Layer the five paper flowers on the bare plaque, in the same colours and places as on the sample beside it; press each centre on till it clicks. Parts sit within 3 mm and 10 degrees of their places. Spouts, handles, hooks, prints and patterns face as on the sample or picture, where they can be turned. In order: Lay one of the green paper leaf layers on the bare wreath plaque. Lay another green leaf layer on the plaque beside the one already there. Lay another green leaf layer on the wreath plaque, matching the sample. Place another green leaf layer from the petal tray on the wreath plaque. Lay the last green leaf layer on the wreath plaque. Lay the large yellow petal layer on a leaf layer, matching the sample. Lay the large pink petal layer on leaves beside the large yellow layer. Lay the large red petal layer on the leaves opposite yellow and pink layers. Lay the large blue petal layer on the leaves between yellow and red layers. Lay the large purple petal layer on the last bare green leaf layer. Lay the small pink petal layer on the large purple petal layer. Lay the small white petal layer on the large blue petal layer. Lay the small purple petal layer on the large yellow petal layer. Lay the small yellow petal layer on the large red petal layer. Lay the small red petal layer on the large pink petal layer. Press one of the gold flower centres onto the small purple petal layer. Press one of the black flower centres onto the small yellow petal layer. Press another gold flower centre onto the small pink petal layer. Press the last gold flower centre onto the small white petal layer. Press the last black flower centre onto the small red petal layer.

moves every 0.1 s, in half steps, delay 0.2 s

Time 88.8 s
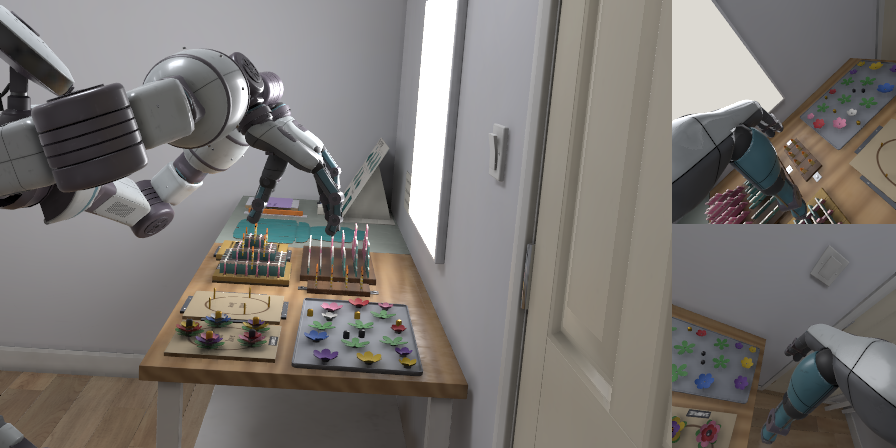C511 R487570619500600500596500472119t521486652i530630654m506630655e426531518 L486577757500600501404500528118t521513652i530370654m506370654e388602796

hold
B500500506
B500500520
B500500539
B500500555
B500500563
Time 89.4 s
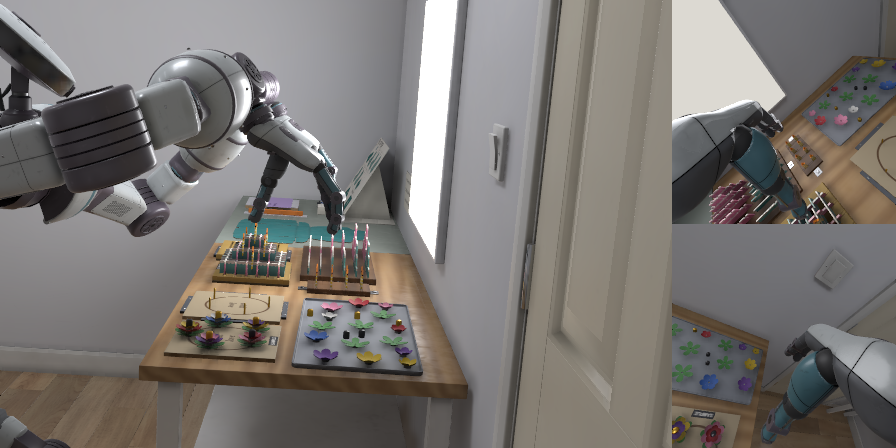C511 R487571624500600500597500475119t521486652i530630654m506630655e428531519 L482577762500600501403500525118t521513652i530370654m506370654e385602798

B500500562
B500500553
B500500537
B500500517
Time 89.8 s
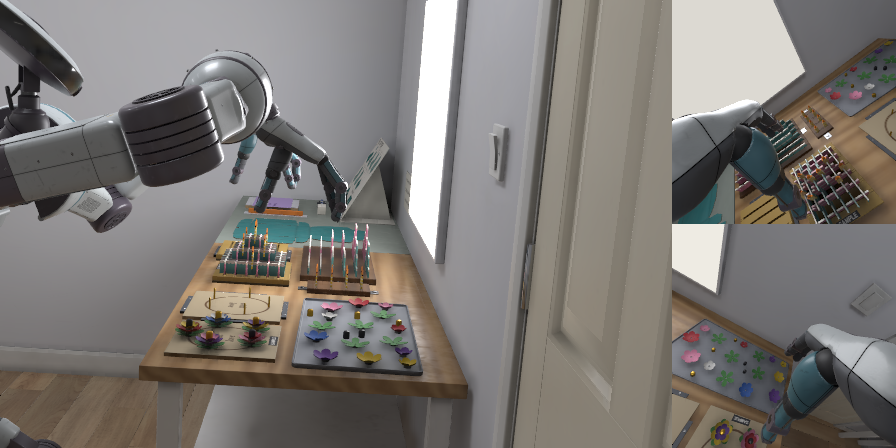C511 R488570653500600500600500492119t521486652i530630654m506630655e447531538 L459577788500600500400500508118t521514652i530370654m506370654e359603806

hold
hold
hold
hold
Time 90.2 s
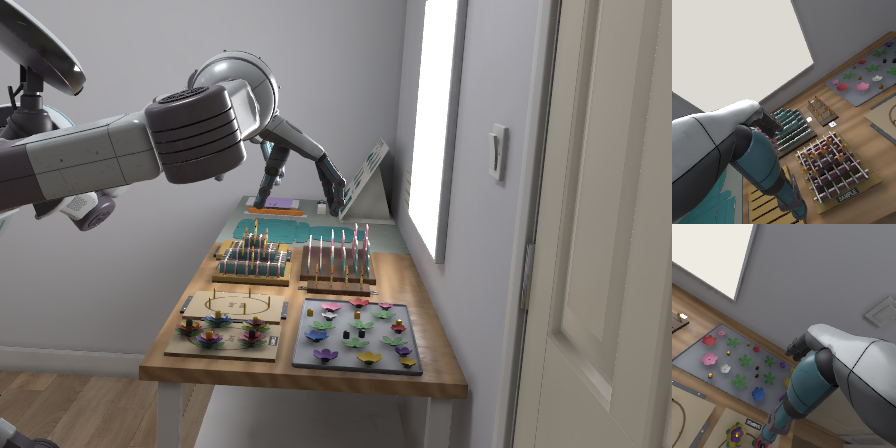C511 R487570661500600500600500497119t521486652i530630654m506630655e453531547 L452577794500600500400500504118t521514652i530370654m506370654e347603808

hold
Rm500499500
Ri497500500m500482500
Ri494500500m500450485
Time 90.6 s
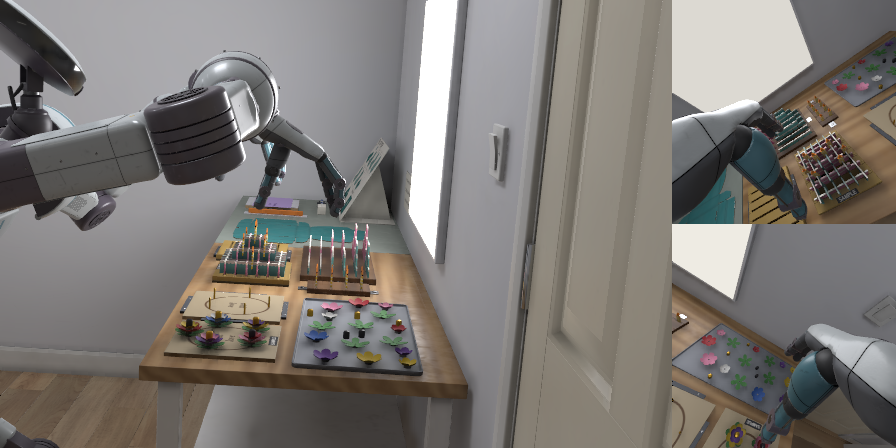C511 R487570661500600500600500497119t521486652i530630654m506630655e453531547 L452577794500600500400500504118t521514652i530370654m506370654e348602808

Ri493500499m502434457
Ri495500499m503448443
Rm503476457
hold
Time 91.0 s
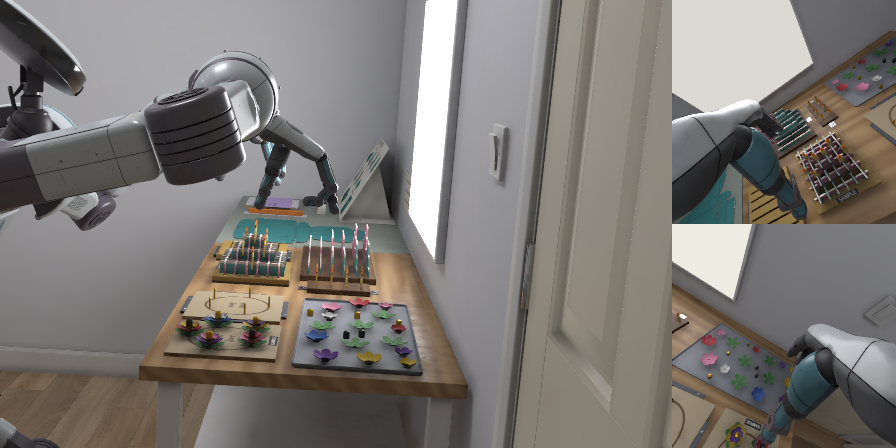C511 R487571661500600500600500497091t521486652i523629653m507567625e453531547 L452577794500600500400500504118t521514652i530370654m506370654e348602808

Rm500499494
hold
Rm500500499
hold
Ri500498501
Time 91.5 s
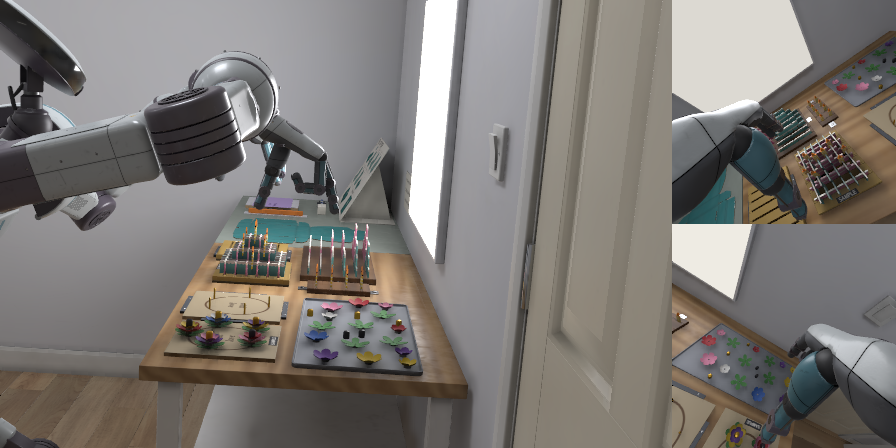C511 R487570661500600500600500497085t521486652i522629653m509555593e453531547 L452577794500600500400500504118t521514652i530370654m506370654e348602808

R506504498500498500500t500504501i499489502
R514510495500496500500t500507502i499486502
R527522492500490500500t500510501i500486501
R539534488500484500500t500510500i500489500
R549546485500480500500t500511500i500489500
R551554483500478500500t500510500i500489494e496544468
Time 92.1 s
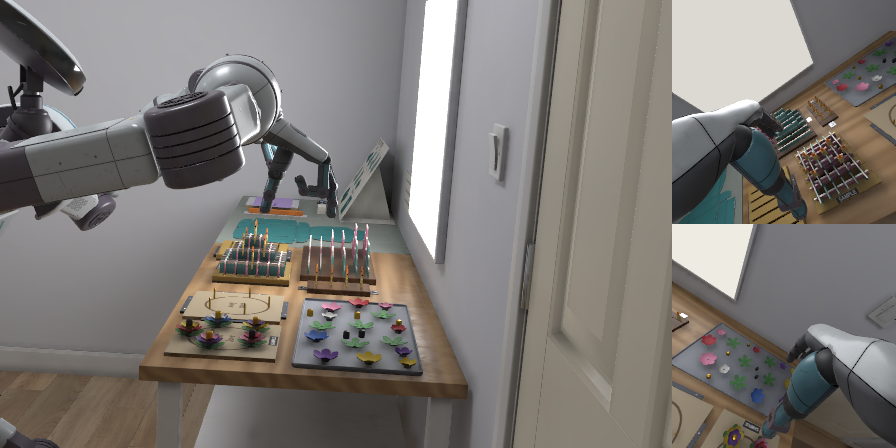C511 R490572660500600500600500500071t522493654i521615655m509555593e453533545 L452577794500600500400500504118t521514652i530370654m506370654e348602808

R551562483502478500500t499510500i501489489e494546466
R549566483502478500500t500509498i503491484e494548468
R547572485502478498500t500510493i501497492e494552470
R543578487500476498500t502511486i502497492
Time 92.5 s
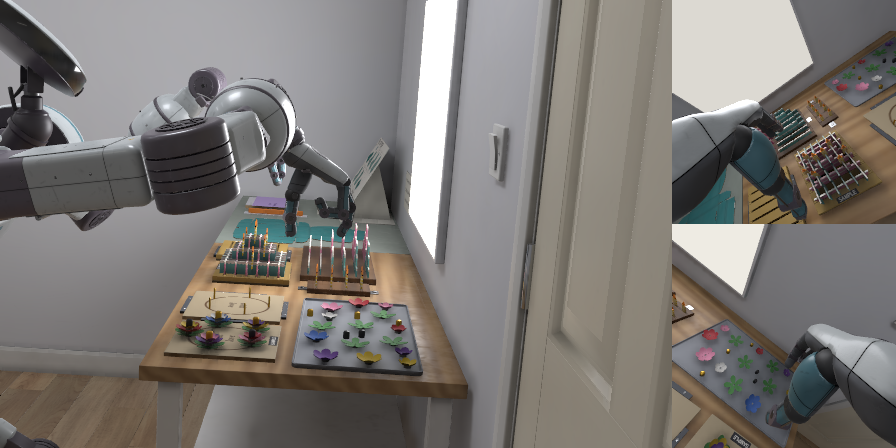C511 R500583657500600499599501515050t521506653i522599649m509555593e453541540 L452577794500600500400500504118t521514652i530370654m506370654e348603808

R541584487500476500500t503511482i501497495
R539586488502476500500t501505490
R537592488502478500500t500503494i500500499e493556480
R535596488502478498500t499501501i500498499m500500499e493552484
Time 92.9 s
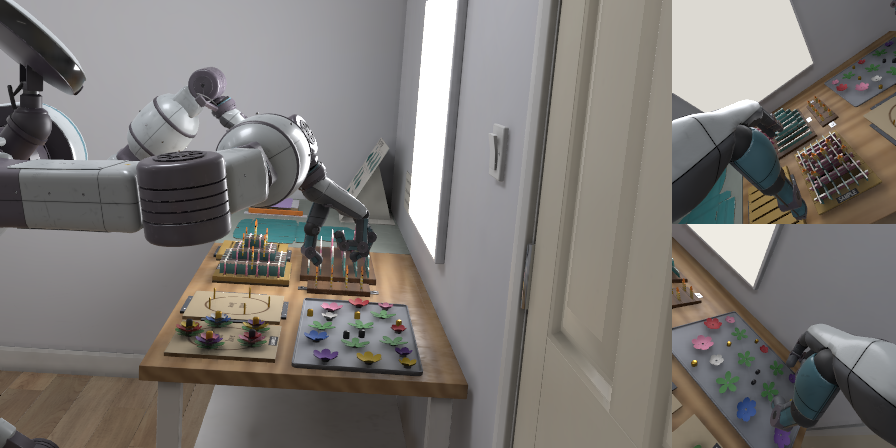C511 R509598654500600499595501531032t524521640i525593636m509555593e452552535 L452577794500600500400500504118t521514652i530370654m506370654e348602808

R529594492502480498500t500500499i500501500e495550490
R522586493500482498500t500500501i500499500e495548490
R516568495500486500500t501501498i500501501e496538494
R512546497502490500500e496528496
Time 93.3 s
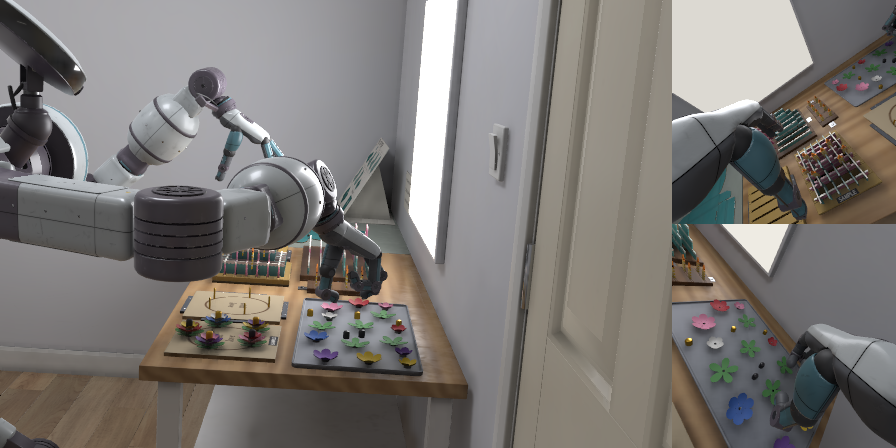C511 R516617652500600500589500545028t523524636i525591634m509555593e451563532 L452577794500600500400500504118t521514652i530370654m506370654e348602808

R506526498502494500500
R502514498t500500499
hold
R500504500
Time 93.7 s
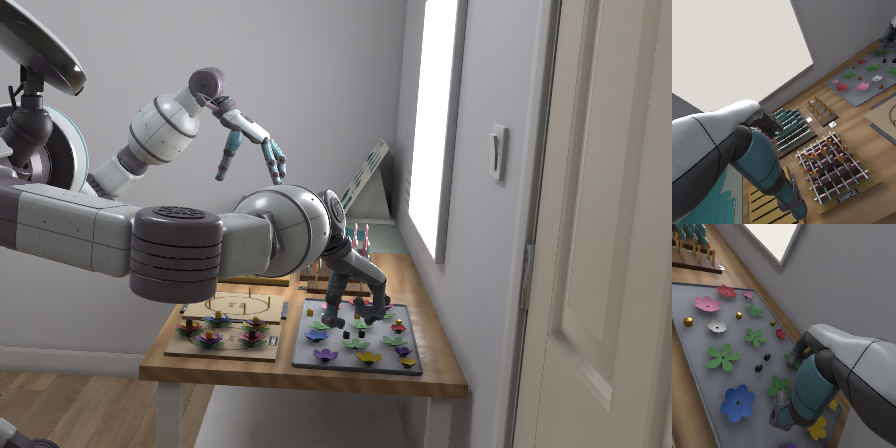C511 R518628651500600500585500552028t524525634i525592635m509555592e450569531 L453577794500600500400500504118t521514652i530370654m506370654e348602808

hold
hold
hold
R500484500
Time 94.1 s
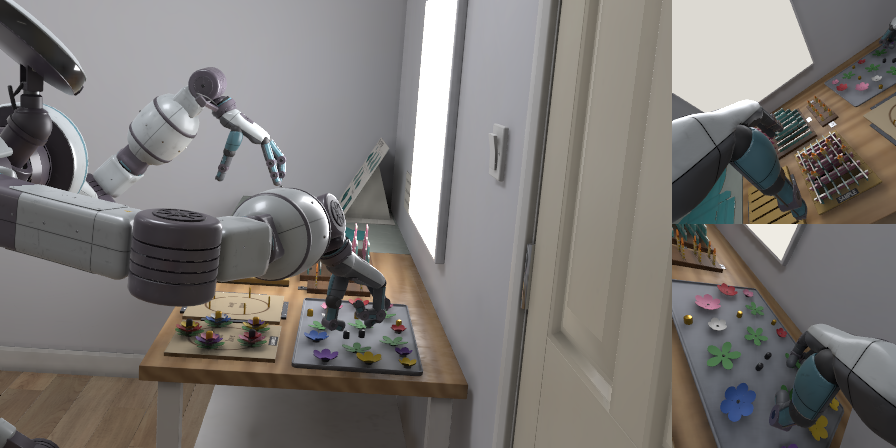C511 R518629651500600500585500552028t524525633i525592635m509555592e450569531 L452577794500600500400500504118t521514652i530370654m506370654e348602808

R500468500
R500452498
R500450496500504500500e500470498
R504458492500512500500
R505476486500518500500
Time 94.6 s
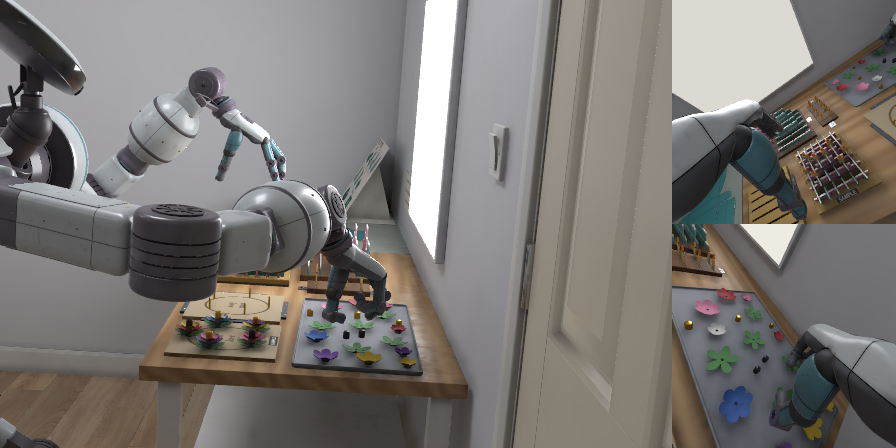C511 R518623651500600500585500552028t524525633i525592635m509555592e450567531 L452577794500600500400500504118t521514652i530370654m506370654e348602808

R505490482500522500500
R505496480498526500500
R505498482498524500500
R505500486500520500500
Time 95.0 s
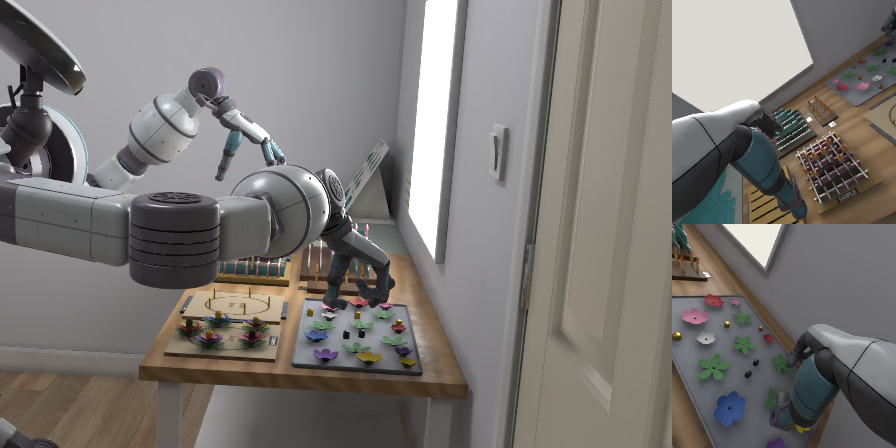C511 R519617648500600500591500542028t524525633i525592635m509555592e450564530 L452577794500600500400500504118t521514652i530370654m506370654e348602808

R503500488500514500500
R502502492500510500500
hold
hold
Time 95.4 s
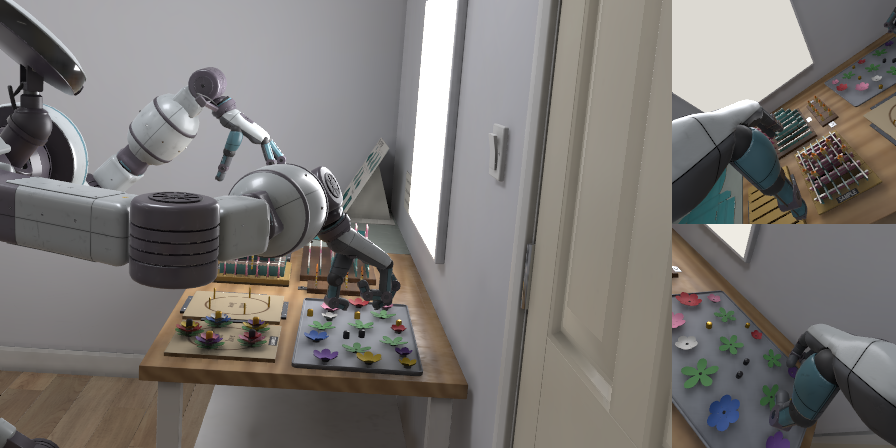C511 R520617645500600500596500529028t524525633i525592635m509555592e450564530 L452577794500600500400500504118t521514652i530370654m506370654e348602808

hold
hold
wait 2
R498502496500504500500
R498506494500510500500e500494500
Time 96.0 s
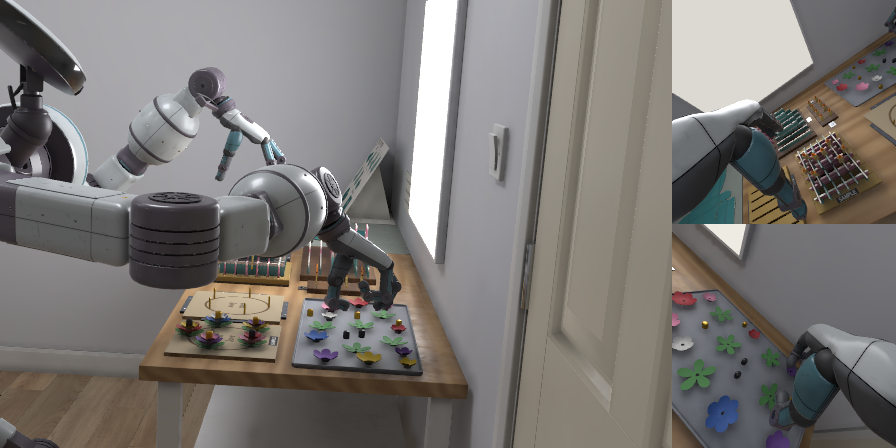C511 R520617645500600500596500527028t524525633i525592635m509555592e450564530 L452577794500600500400500504118t521514652i530370654m506370654e348602808

R497514490500518500500
R497518488500522500500
R495528486498526500500
R495532486498528500500
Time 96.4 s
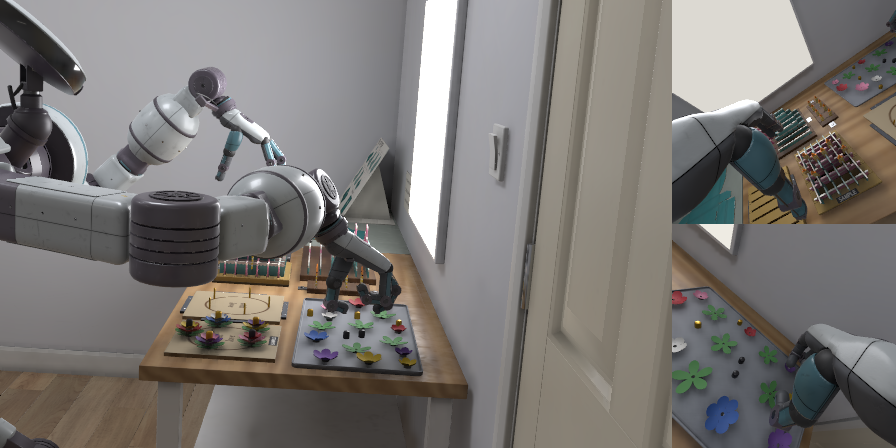C511 R520619643500600500598500518028t524525633i525592635m509555592e450563530 L452577794500600500400500504118t521514652i530370654m506370654e348602808

R497532490498526500500
R498530492500522500500
R498524496500516500500
R498516498500510500500
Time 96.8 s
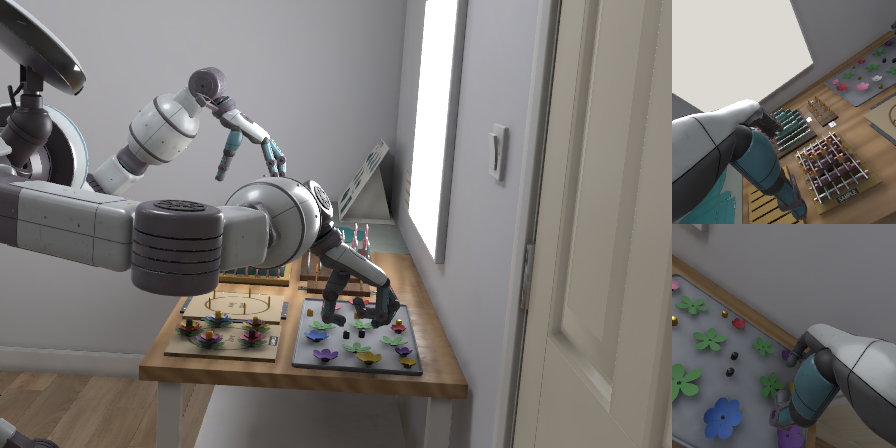C511 R519625641500600500600500500028t524525633i525592635m509555592e451566532 L452577794500600500400500504118t521514652i530370654m506370654e348602808

R498508500498506500500
Re504494506
R500502500
hold
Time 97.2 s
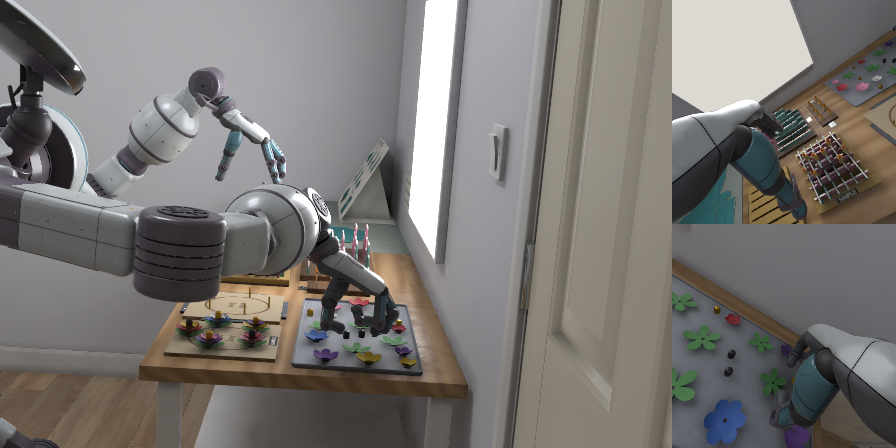C511 R519628640500600500600500493028t524525633i525592635m509555592e451569533 L452577794500600501400500504118t521514652i530370654m506370654e348602808

hold
hold
R500502500500502500500
R500506500
R500510502500504500500
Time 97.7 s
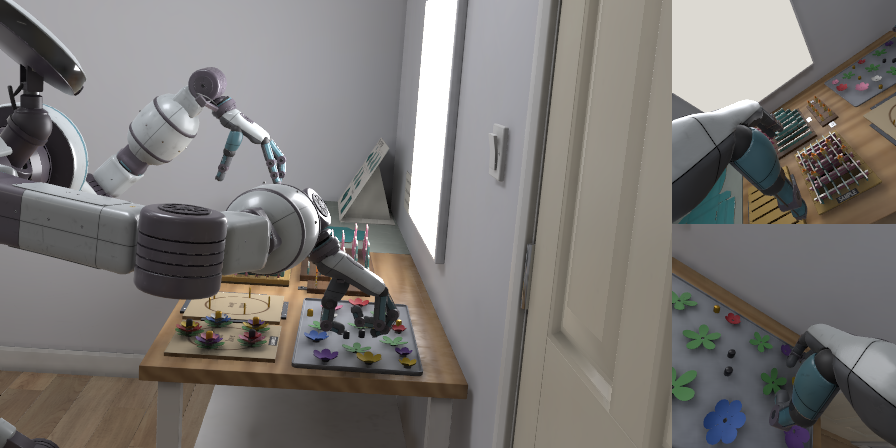C511 R519628640500600499600500493028t524525633i525592635m509555592e452568533 L452577794500600500400500504118t521514652i530370654m506370654e348602808

R500512502
R498512500500502500500
R498512498
R500512500
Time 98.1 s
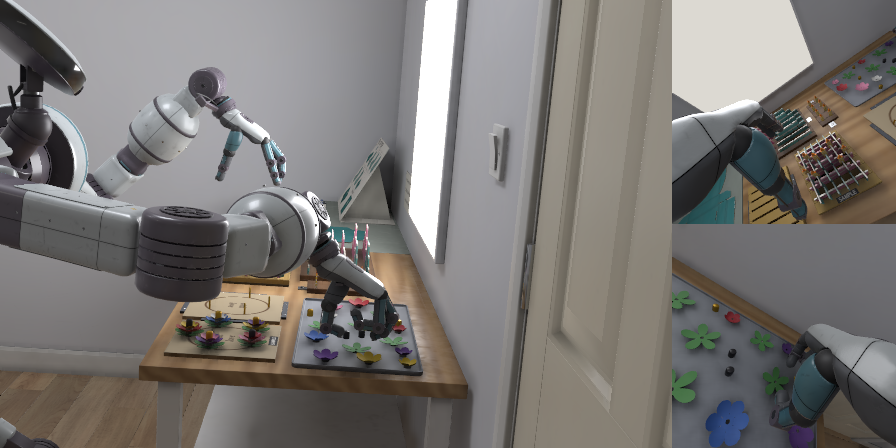C511 R519630641500600500600500491028t524525633i525592635m509555592e452569534 L452577794500600500400500504118t521514652i530370654m506370654e348602808

R500514500
R500514500
R500512500
R500510500
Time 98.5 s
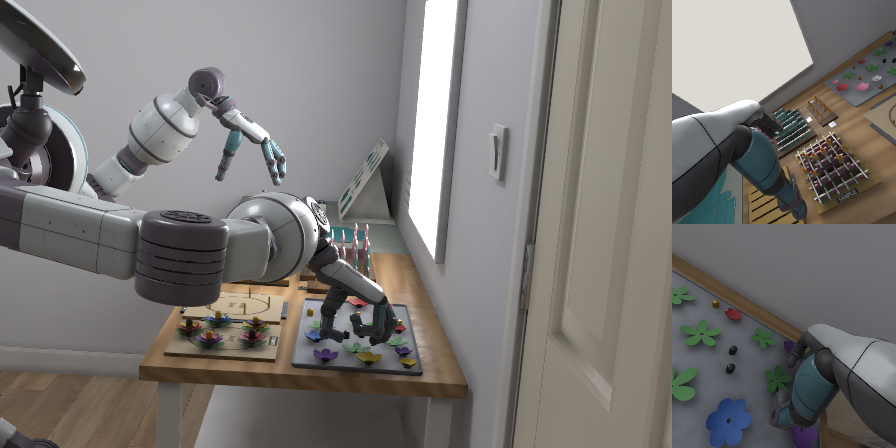C511 R519633640500600499600500491028t524525633i525592635m509555592e452570534 L452577794500600500400500504118t521514652i530370654m506370654e348602808

R500510500
R500510500
R500508500
R500506500
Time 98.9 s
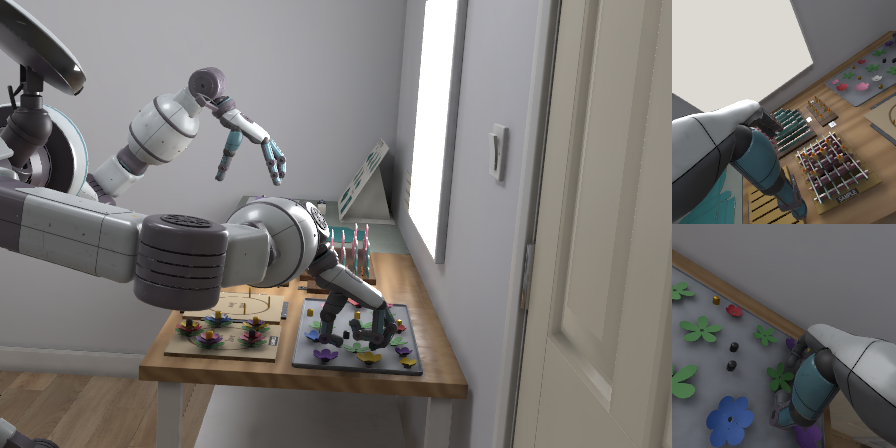C511 R519635640500600499600500491028t524525633i525592635m509555592e452572534 L452577794500600500400500504118t521514652i530370654m506370654e348602808

R500506500e500496498
R500508500
R500508500
R500506500
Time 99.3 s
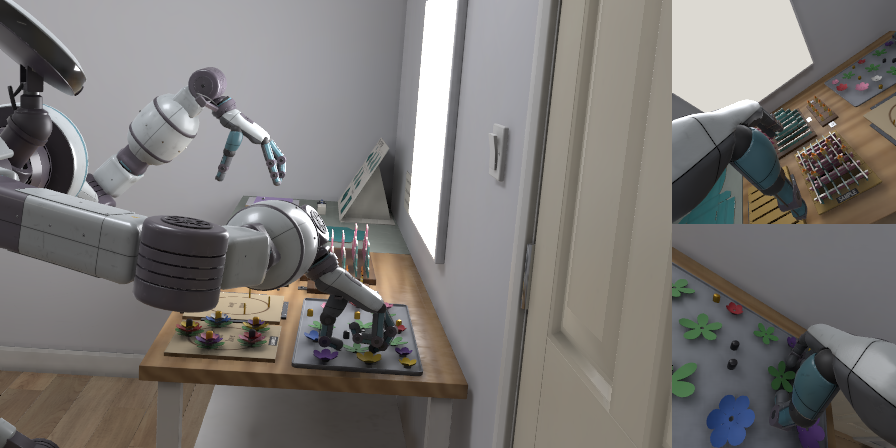C511 R518636640500600500600500491028t524525633i525592635m509555592e452572534 L452577794500600501400500504118t521514652i530370654m506370654e348602808

hold
R500500500
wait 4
Ri499501500
R500500498
R502498496
R504496494
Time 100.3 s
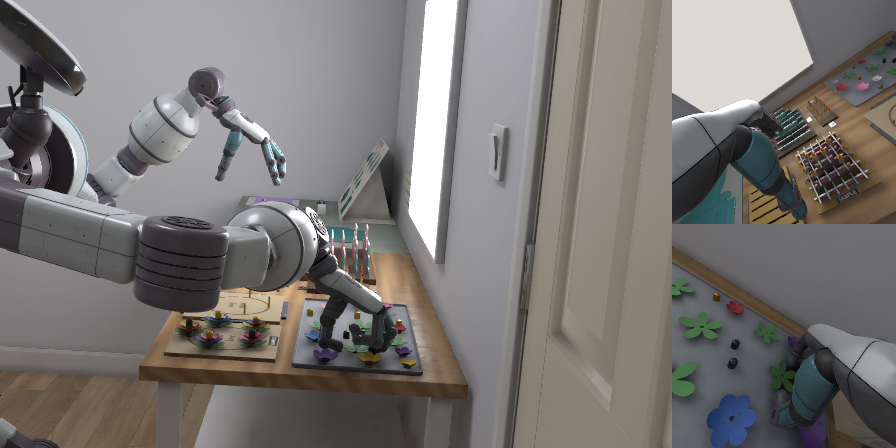C511 R519637640500600500600500491028t524525633i525592635m509555592e452572534 L452577794500600500400500504118t521514652i530370654m506370654e348602808

R504496496
Ri500499500
hold
hold
